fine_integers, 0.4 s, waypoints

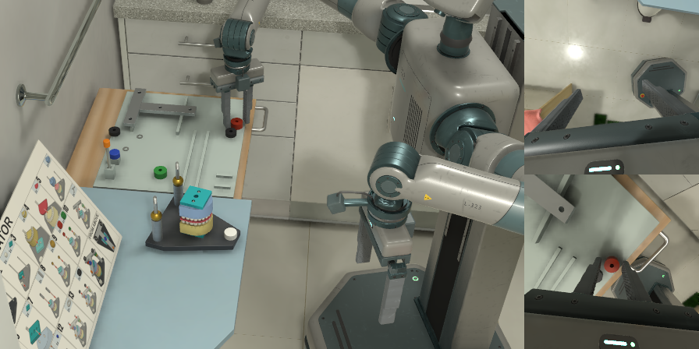R 451 -337 7, 0 0 -100, -97 -24 0, 44. L 355 486 254, 0 0 -100, 0 -100 0, 128. Base. Camera 757 1380 1319, -16 -74 -65, -98 19 3
45141,-33692,687,24734,-19366,4,4430,35482,48603,25419,31402,-2,-32,12800,0,0,0

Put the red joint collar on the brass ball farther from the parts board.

45120,-33707,138,24745,-19377,20,430,35447,48600,25425,31406,-1,-16,12800,-6,9,5
